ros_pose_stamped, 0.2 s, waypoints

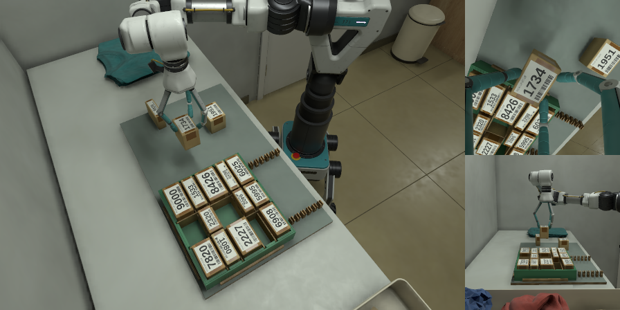R 410 -459 184, 2 3 -100, -58 82 1, 54, tips 0 -43 200, 24 16 200, -23 16 200. Base. Camera 999 -275 875, -57 -6 -82, -9 100 -1
pose: {position: {x: 0.4095, y: -0.4594, z: 0.1838}, orientation: {x: -0.302, y: 0.953, z: 0.012, w: 0.013}}
gripper: {position: 0.0540}
thumb: {thumb_x: 0.0000, thumb_y: -0.0426, thumb_z: 0.1999}
index: {index_x: 0.0245, index_y: 0.0161, index_z: 0.2001}
middle: {middle_x: -0.0234, middle_y: 0.0161, middle_z: 0.1999}
base: {forward: 0.0000, left: 0.0000, turn_left: 0.000}

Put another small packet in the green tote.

pose: {position: {x: 0.4984, y: -0.4420, z: 0.1841}, orientation: {x: -0.302, y: 0.953, z: 0.014, w: 0.026}}
gripper: {position: 0.0391}
thumb: {thumb_x: 0.0000, thumb_y: -0.0166, thumb_z: 0.1950}
index: {index_x: 0.0115, index_y: -0.0027, index_z: 0.1951}
middle: {middle_x: -0.0099, middle_y: -0.0030, middle_z: 0.1941}
base: {forward: 0.0002, left: 0.0001, turn_left: 0.001}
